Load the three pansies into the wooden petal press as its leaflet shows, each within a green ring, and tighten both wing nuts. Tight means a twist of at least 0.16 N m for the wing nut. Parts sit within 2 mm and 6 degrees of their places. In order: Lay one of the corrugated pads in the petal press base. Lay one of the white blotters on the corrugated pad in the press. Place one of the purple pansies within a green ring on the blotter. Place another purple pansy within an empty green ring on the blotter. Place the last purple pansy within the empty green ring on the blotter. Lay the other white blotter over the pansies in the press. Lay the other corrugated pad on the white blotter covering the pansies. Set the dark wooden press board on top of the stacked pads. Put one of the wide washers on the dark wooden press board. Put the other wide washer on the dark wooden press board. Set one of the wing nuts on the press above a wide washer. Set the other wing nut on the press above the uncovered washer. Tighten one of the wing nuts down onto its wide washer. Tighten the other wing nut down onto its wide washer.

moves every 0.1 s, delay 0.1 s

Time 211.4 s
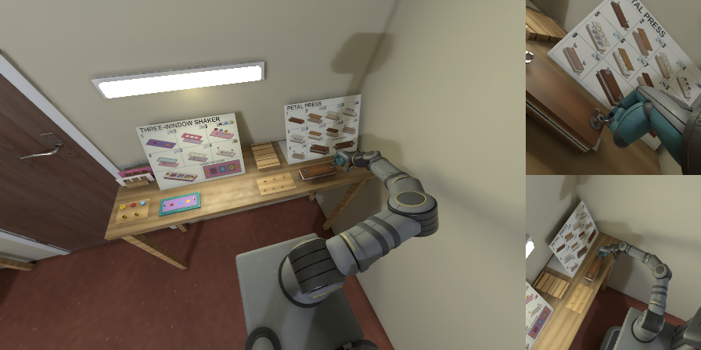C553 R589668398486597520474477594000t518537568i515541605m505537562e587599295

R481484483
R472486497
R475498516i500497499
R488509528i500501500
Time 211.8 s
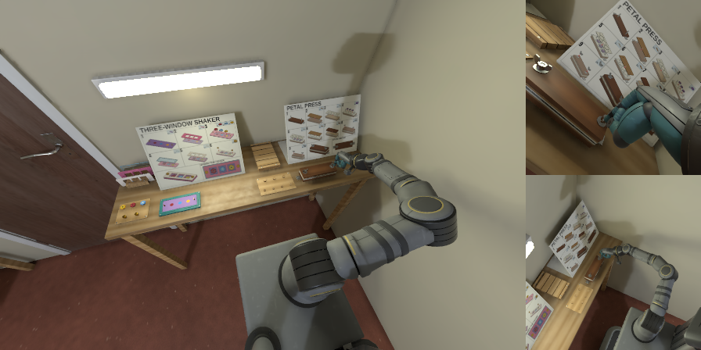C553 R584663392486597520474477594000t518537568i515539604m505537562e586592290

R507517528
R522519519
R528513501i500501501
R525503485500500500500
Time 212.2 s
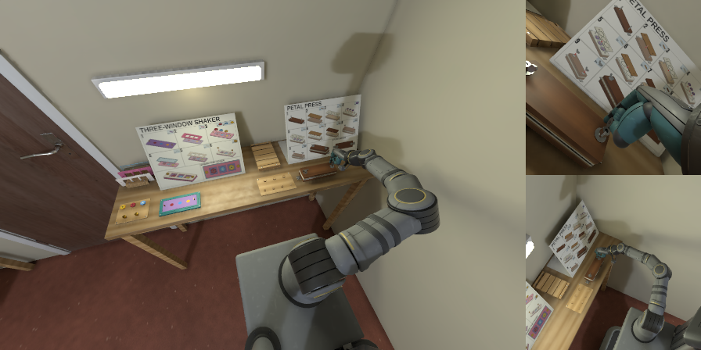C553 R586668400485597519474477594000t518537568i515538604m505537562e586599297

R512491473i500502500
R495482471
R478480480i500499500
R469485495i500496499
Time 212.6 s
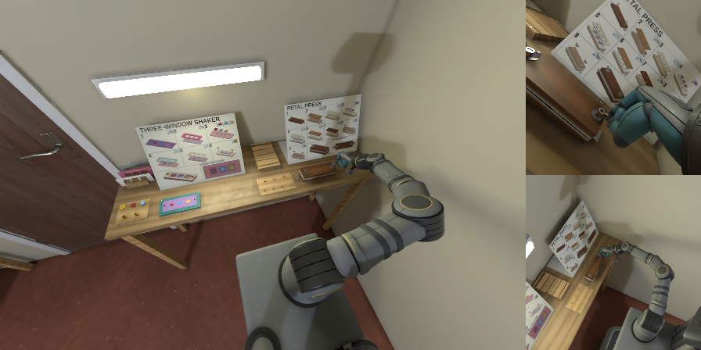C553 R590667394486597520474477594000t518537568i514544606m505537562e588597291

R473497514
R486509527i500497499
R507517528
R522520521
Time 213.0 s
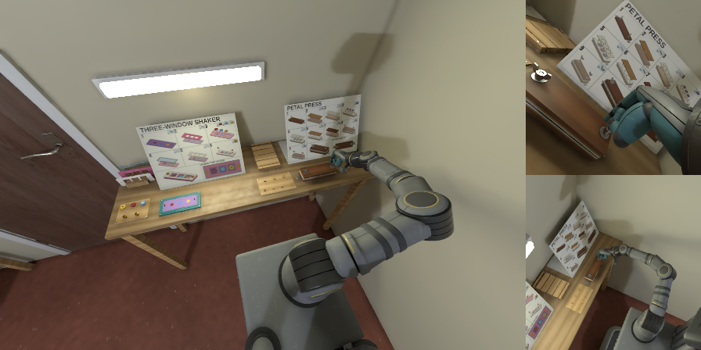C553 R582665397486597519474478594000t518537568i514540605m505537562e586595295

R528513503
R525504486i500499500
R513491473
R496482470i500498499
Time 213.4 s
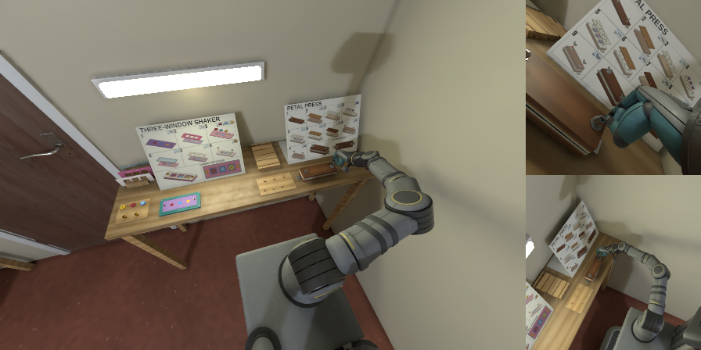C553 R590669398485597519474478594000t518537568i514543605m505537562e587599294

R479481480i501496499
R469485494
R473497513
R485508527
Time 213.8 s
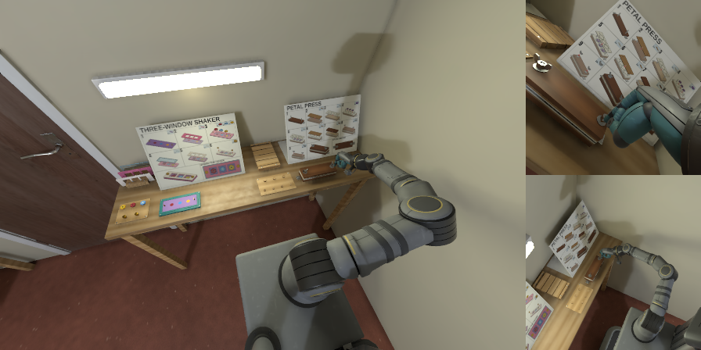C553 R586664392486597520475477594000t518537568i515539604m505537562e587592289

R506517529i500501500
R521519522
R528513504
R526505487
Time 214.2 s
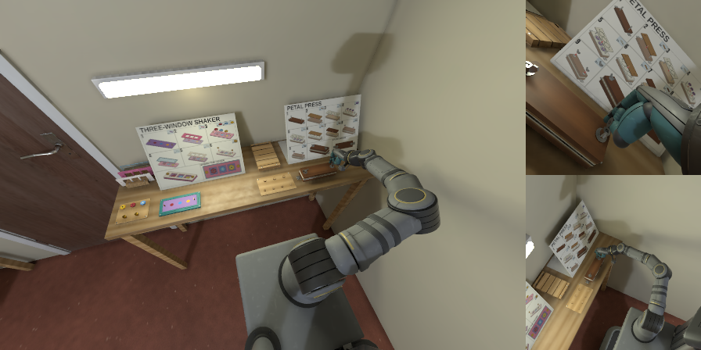C553 R585668400485597519474478594000t518537568i515538604m505537562e586597297

R514493474i499500500
R498484470i499501500
R480480479i499502501
R469484493
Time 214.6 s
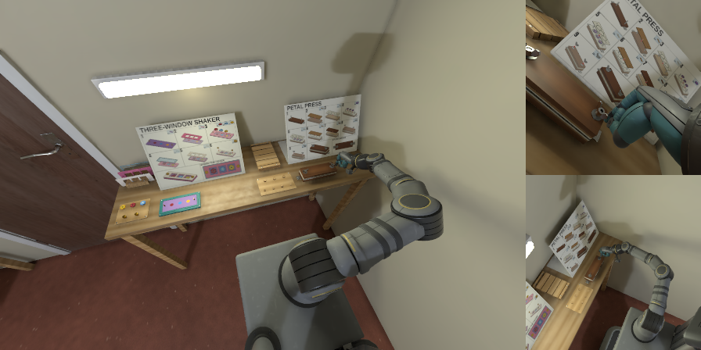C553 R591667394486597519475477594000t518537568i514540605m505537562e588597292

R472496512
R484507526i500501500
R504516529
R520519522
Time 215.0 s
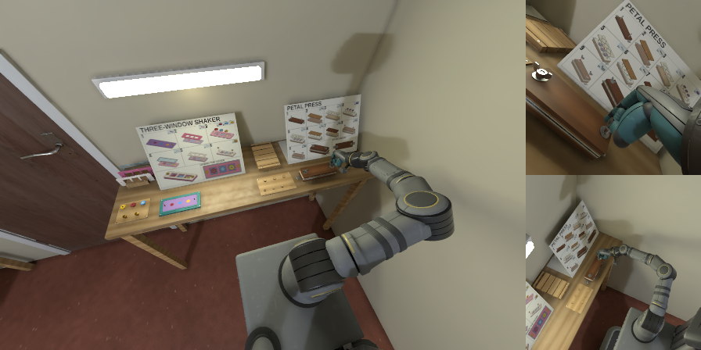C553 R582665397486597519474478594000t518537568i515539604m505537562e586594295

R528514505i500501501
R527506488i500501500
R515493474i500502501
R499484470i500499500
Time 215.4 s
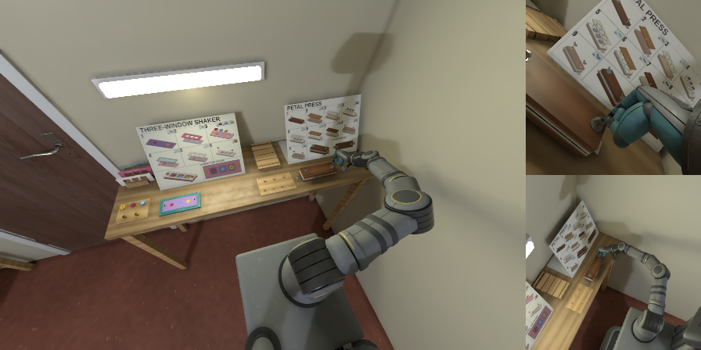C553 R590669398485597519474478594000t518537568i515541605m505537562e587599295

R481480478i500498499
R469484492i500495498
R472495511
R483506526
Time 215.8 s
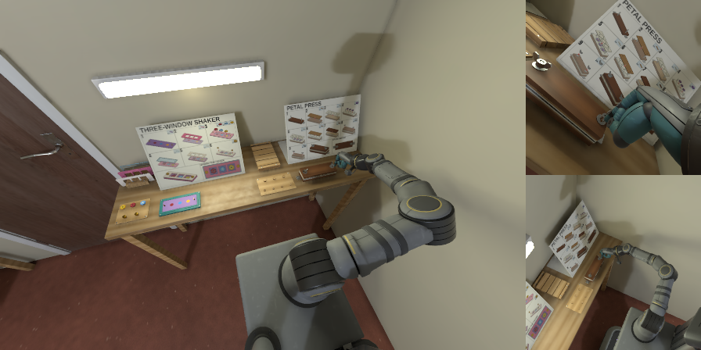C553 R584664392486597520474477594000t518537568i515538604m505537562e586592290

R503516530i500501501
R519519523
R528515506
R527506489i500502501
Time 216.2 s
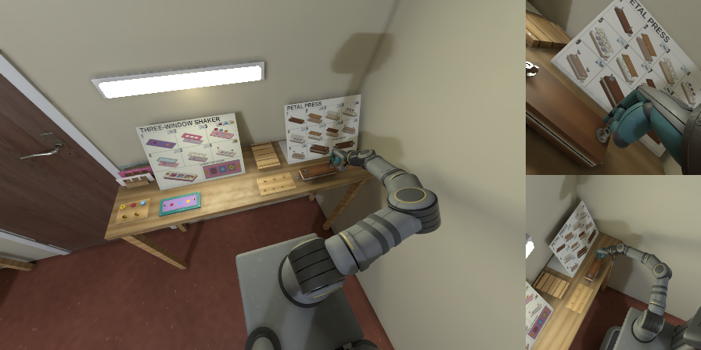C553 R586669400485597519474478594000t518537568i515539604m505537562e586599298

R515494475
R499484469i500499500
R481480478i500499500
R471484492
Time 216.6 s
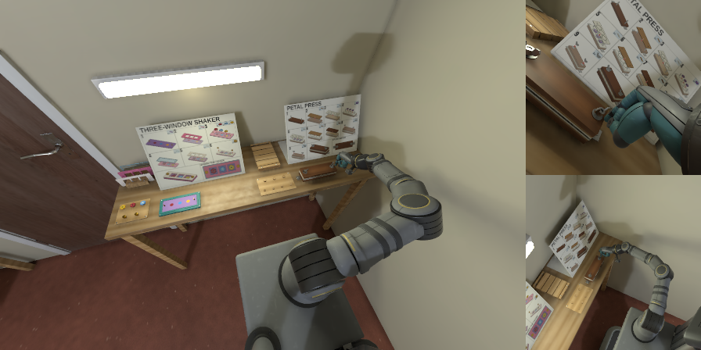C553 R590668394486597519474477594000t518537568i515541605m505537562e587597292

R473495511
R483506525
R502515529
R517519524
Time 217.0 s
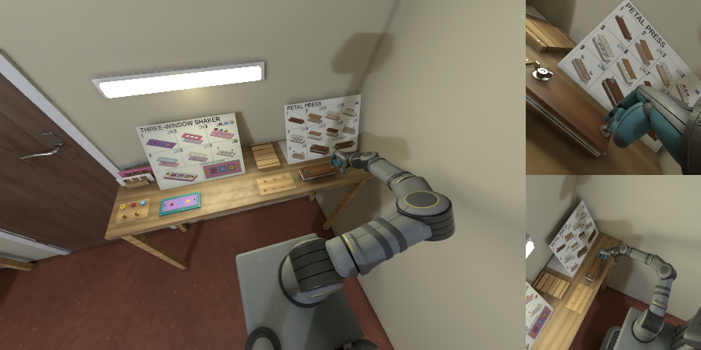C553 R582665396486597519474477594000t518537568i515540605m505537562e586594295

R527515507
R527507490
R515494476
R501485470i500498499
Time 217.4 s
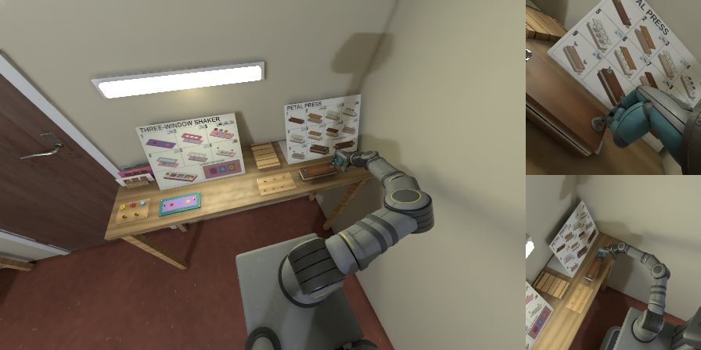C553 R589670399485597519474478594000t518537568i515542605m505537562e586600297

R484482479i500497499
R474484491i500497499
R477490500i500497499
R485495502i500497499
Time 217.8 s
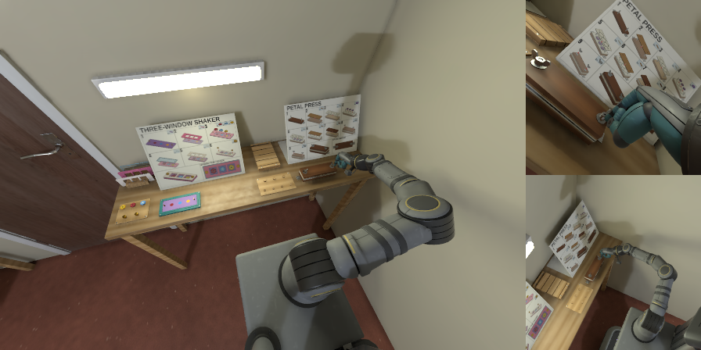C553 R585664392486597520474477594000t518537568i514542605m505537562e587592290

Ri500498500
hold
hold
R497504511i500501500
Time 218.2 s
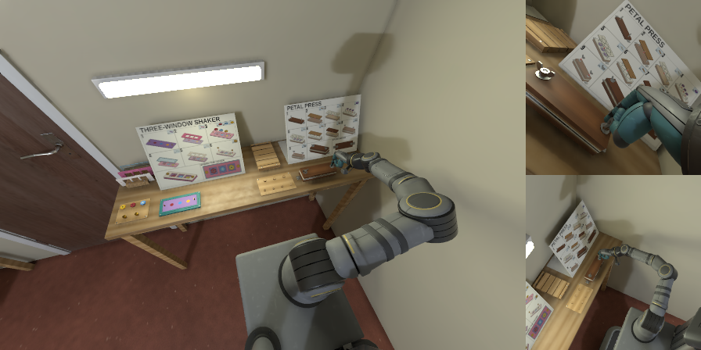C553 R583664392486597519474477594000t518537568i515539604m505537562e587591290

R497509520
R504516526i500501501
R515519524i500501500
R524515508
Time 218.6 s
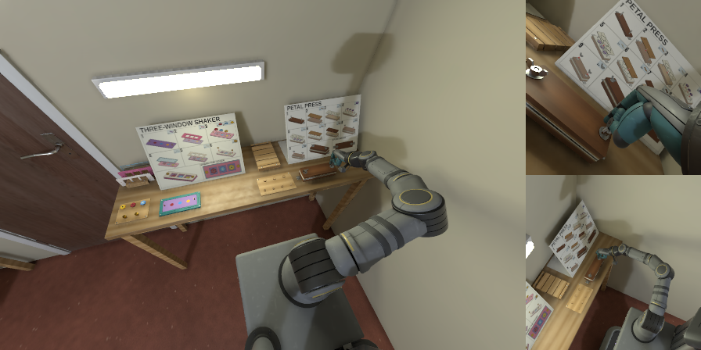C553 R584667398485597519474477594000t518537568i515538604m505537562e586597297

R526507492i500502501
R515494476i500500501
R501484470
R484481478i500498499
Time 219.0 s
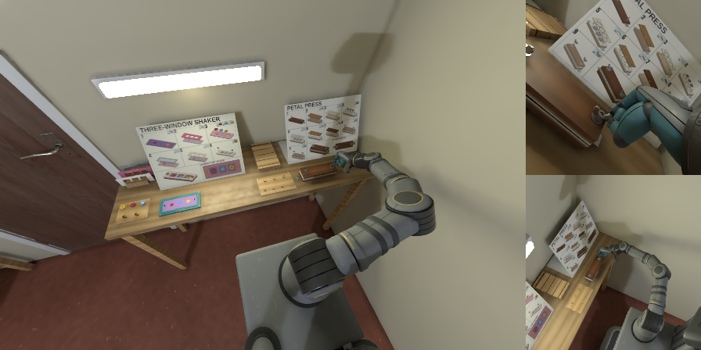C553 R591670397485597519474478594000t518537568i514543606m505537562e587599295

R474485492i500495498
R473496507i501494498
R480506516
R492511518i500498500
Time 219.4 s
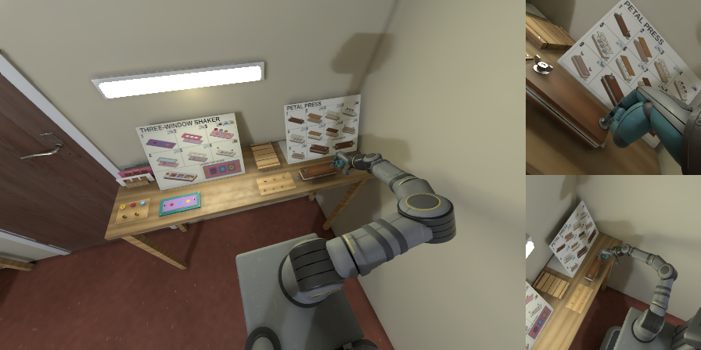C553 R584665393486597519474477594000t518537568i515539604m505537562e587592291

R500511517i500501501
R507506513i499502501
R511502511
R514499507
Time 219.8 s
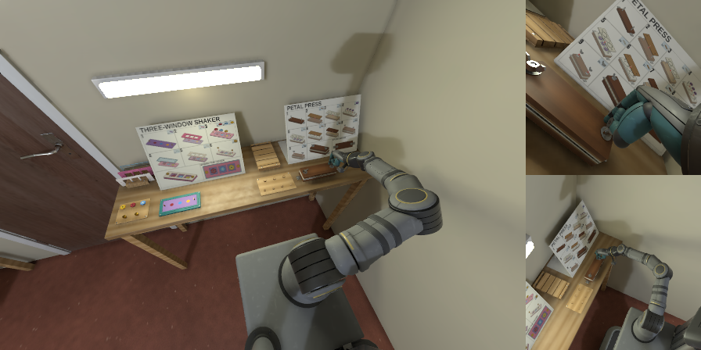C553 R583668398485597519474478594000t518537568i515539604m505537562e586596296

R515499503
R513500497
R510499494
R508500490
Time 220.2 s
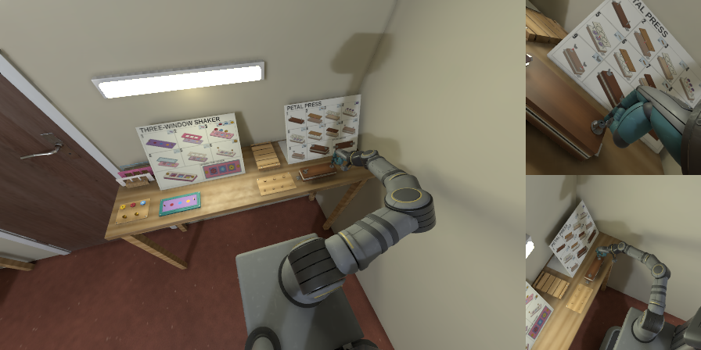C553 R588668400485597519474478594000t518537568i514540604m505537562e586598297

R506500488
R505500487
R505499488
R503499491
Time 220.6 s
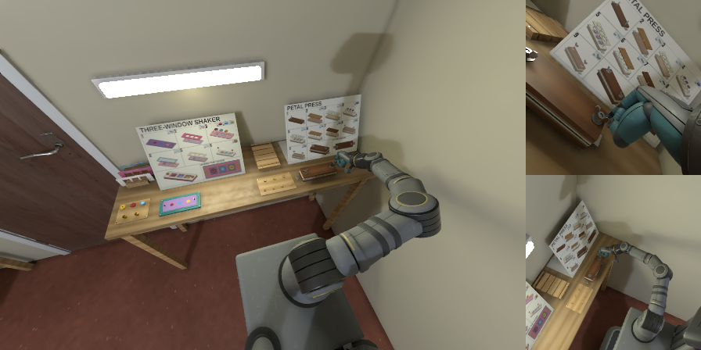C553 R590668396486597519474477594000t518537568i514543605m505537562e587597293

Ri501496499
hold
Ri501495498
R499500500
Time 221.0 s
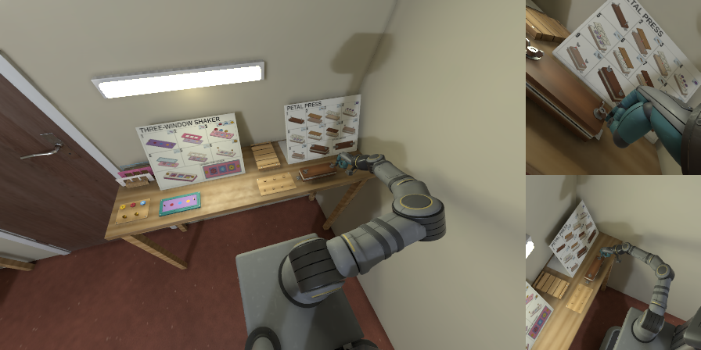C553 R591668394486597519474477594000t518537568i514542605m505537562e587597292

Ri501495498
hold
Ri501495498
hold
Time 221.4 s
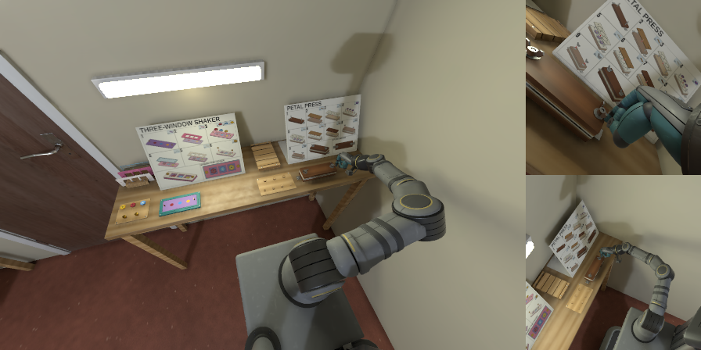C553 R591668394486597519474477594000t518537568i515541605m505537562e587597292

Ri500496499
hold
Ri500496499
R498500500i500498499
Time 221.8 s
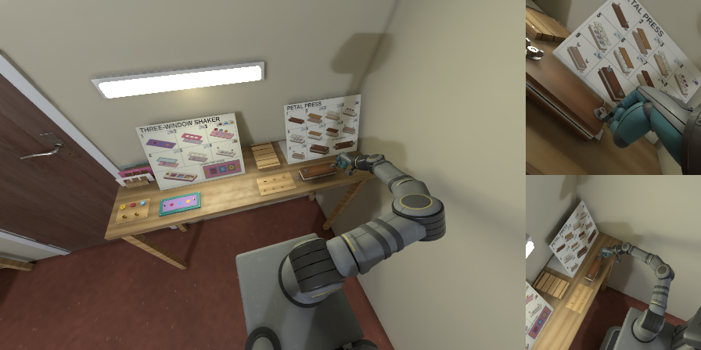C553 R591668394486597519474477594000t518537568i515539604m505537562e587597293

R496500501
R494499499
R492499496i500499500
R493499494
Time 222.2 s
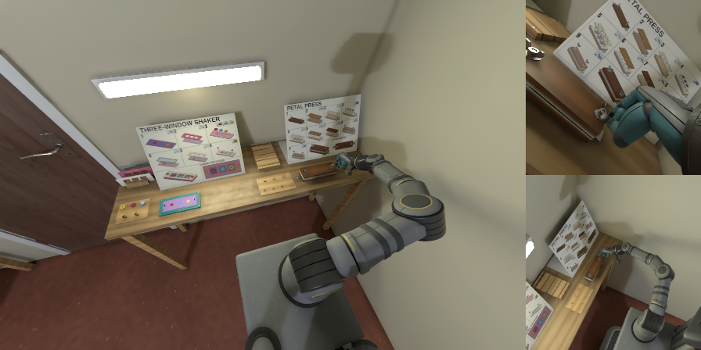C553 R590668394486597519474478594000t518537568i515538604m505537562e587596292

hold
Ri499500500
hold
hold
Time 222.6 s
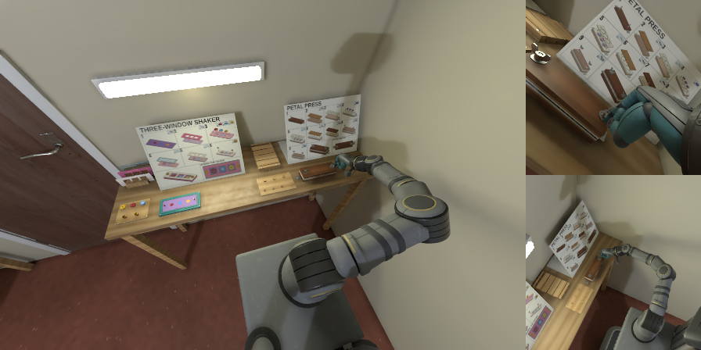C553 R588668393486597519474477594000t518537568i515539604m505537562e588596291

hold
R497500501
R495500502i499500500
R492500501
R490499500i500501500
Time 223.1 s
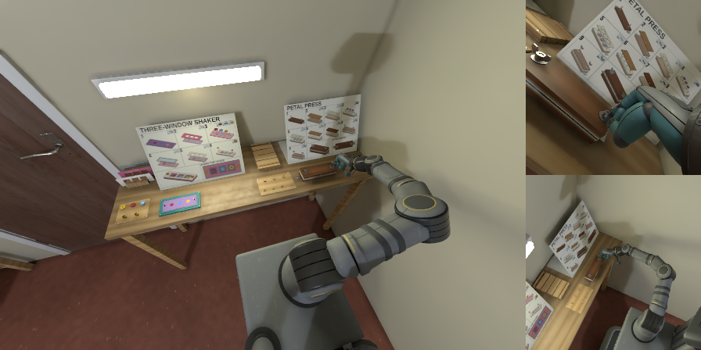C553 R588668393486597519474477594000t518537568i515539604m505537562e587596291

hold
R493499500
Ri499502501
Ri499505502
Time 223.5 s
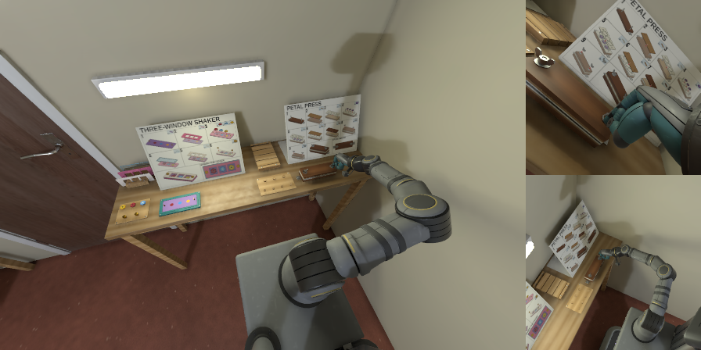C553 R586668393486597519474478594000t518536568i515537604m505537562e587595291

hold
Ri499504501
Ri499504501
hold
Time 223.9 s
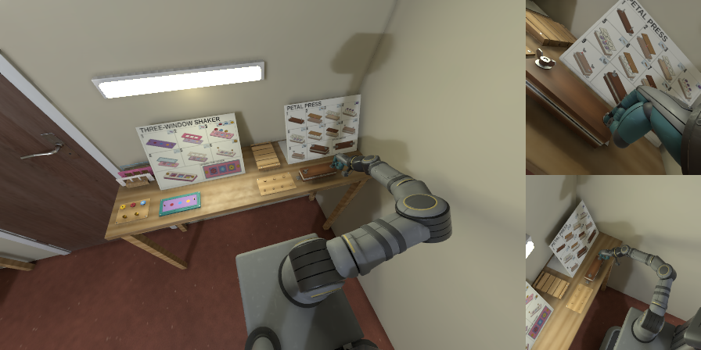C553 R586668393486597519474478594000t518537568i515538604m505537562e587595291

hold
R501493501
R503487503
R502482510
R499483517
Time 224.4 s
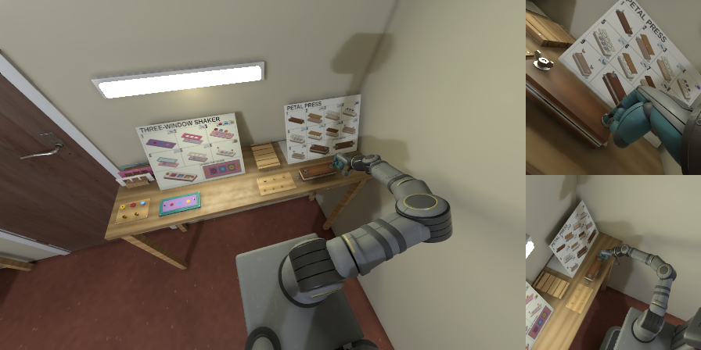C553 R586666393486597519474477594000t518537568i515539604m505537562e587593291

R497488519i500501500
R496493517
R498497511
Ri500501500
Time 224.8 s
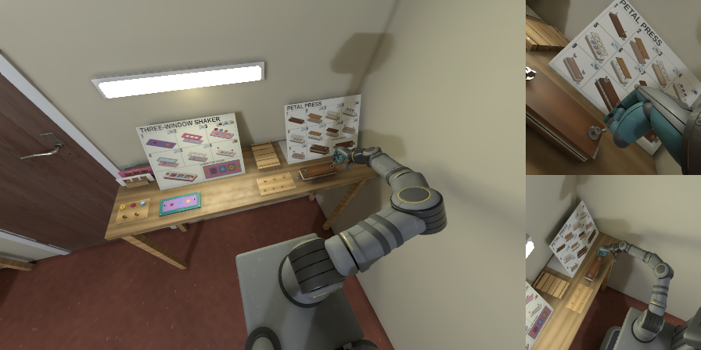C553 R585662399486597519474478594000t518537568i515538604m505537562e585593296

Ri499503501
hold
hold
Ri500501500
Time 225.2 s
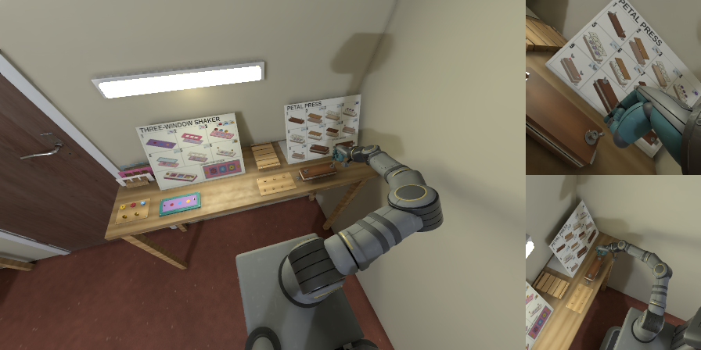C553 R585662400486597519474477594000t518537568i515539604m505537562e585593296

Ri500501500
hold
Ri500501501
Ri500501500
hold
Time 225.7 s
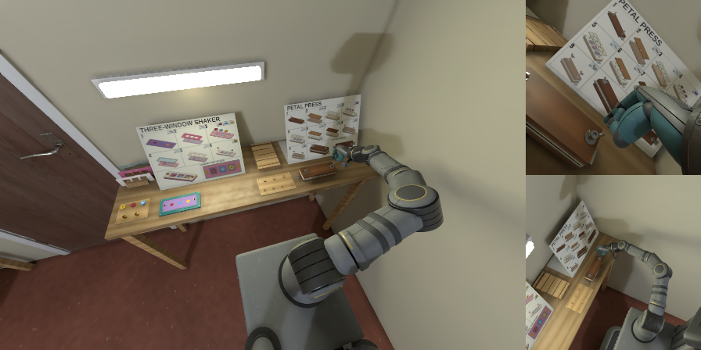C553 R585662400486597519474477594000t518537568i515538604m505537562e585593296

Ri499502501
R500503501i500500501
R501508501
R501512501i500501500
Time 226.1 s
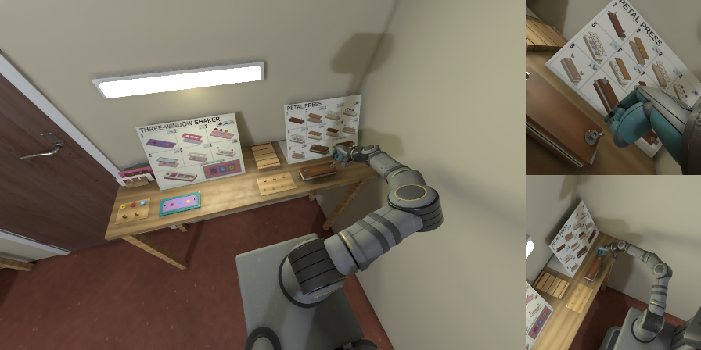C553 R585662400486597519474477594000t518537568i514540605m505537562e585593296

R501513500i500501500
R500513500
R500512500
R501509501
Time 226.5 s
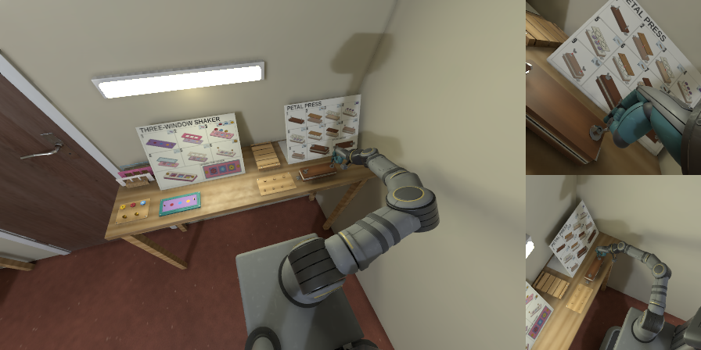C553 R586667400486597519474477594000t518537568i515538604m505537562e585597297

R502504501i500501501
R504501500
R507499498
R509499496i499502501
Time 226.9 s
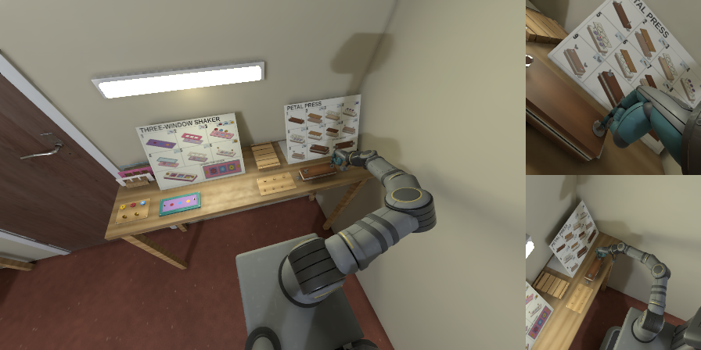C553 R587668400486597519474477594000t518537568i515538604m505537562e586598297

R509499493
R508499492
R508500491
R508500492
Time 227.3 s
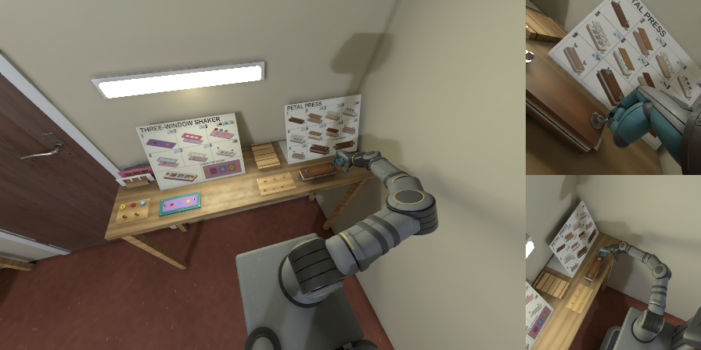C553 R589668398485597519474477594000t518537568i514543605m505537562e586598296

R507500494
hold
R505500497i501494498
Ri501493498
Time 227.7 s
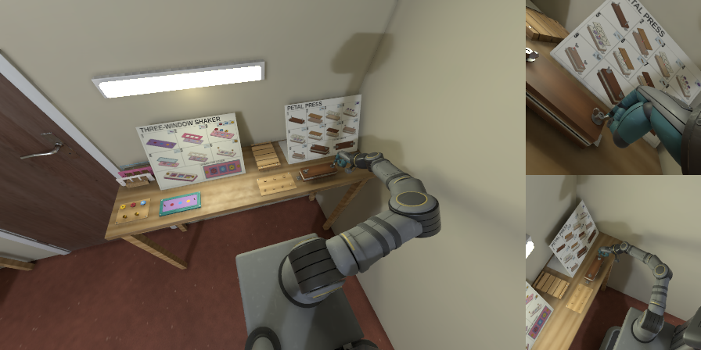C553 R590668397485597519474477594000t518537568i513548607m505537562e587598294

Ri501492498
Ri501489497
Ri501488497
Ri502488496
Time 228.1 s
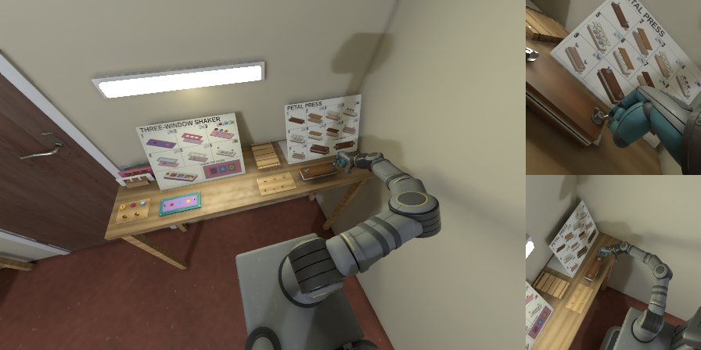C553 R590668396485597519474477594000t518537568i513548607m505537562e587598294

Ri502487496
R505500497i502486495
R506500496i502485495
R507500495i503484494
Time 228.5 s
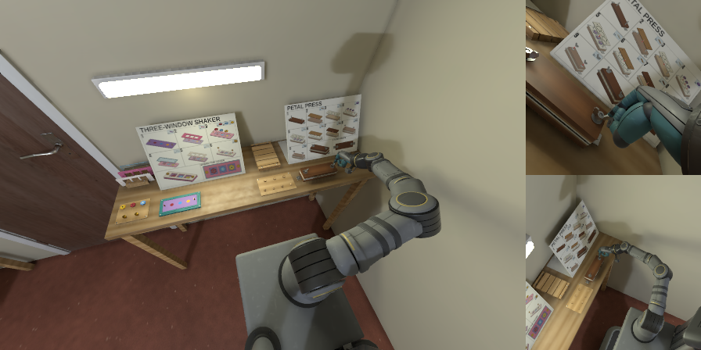C553 R590668396485597519474477594000t518537568i513547607m505537562e587598294

Ri503483494
hold
Ri502481493
Ri502480492
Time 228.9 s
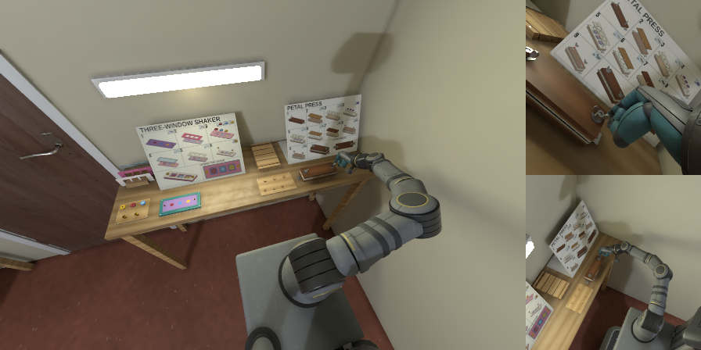C553 R591668396485597519474477594000t518537568i514548607m505537562e587598294

Ri502479492
Ri503476490
Ri501478491
R505500495i503477490
Ri505477490
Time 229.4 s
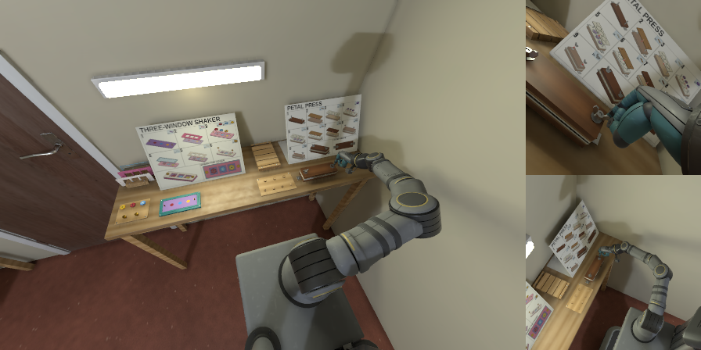C553 R591668396485597519474477594000t518537568i514545606m505537562e587598294

R503500498
R498500503i506476489
R495497507i506476488
R492491508i506477488
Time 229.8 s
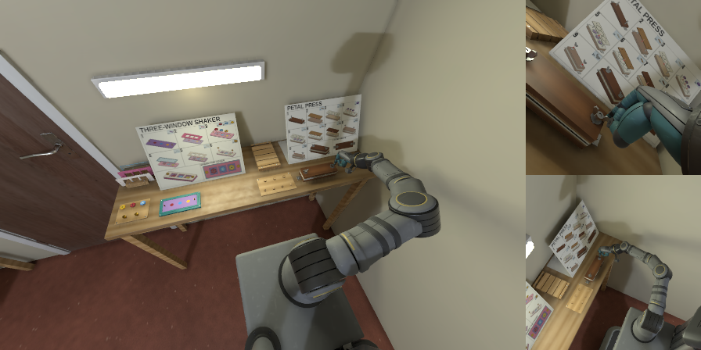C553 R590668397485597519474477594000t518537568i514542605m505537562e587598295

R490482501
R487471489502499499500i505483490
R484465473504498498500i505486491
R480464460507497498500i499503502
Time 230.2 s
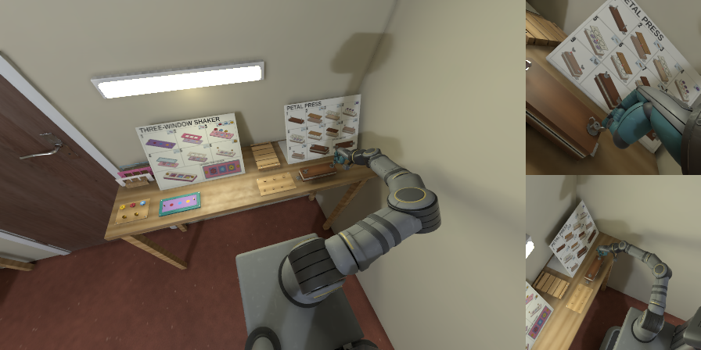C553 R586662397486597521474476594000t518535568i517527599m505537562e586591292

R477465451507497498500i499507504
R476466448508496498500i499507504
R478470454507496498500i499505502
R482477464505497499500
